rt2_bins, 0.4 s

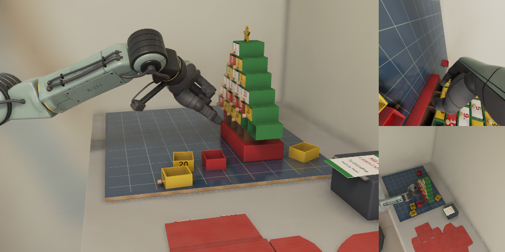R 724 -67 94, 73 -7 -68, 11 99 0, 23, tips 20 26 148, 20 85 149, 8 52 88, -13 48 78. Base. Camera 461 -938 363, 22 93 -31, 97 -23 -1

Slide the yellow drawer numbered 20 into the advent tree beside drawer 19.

0 104 106 128 136 193 48 194 128 122 129 127 135 129 128 128 132 128 128 131 128 128 128
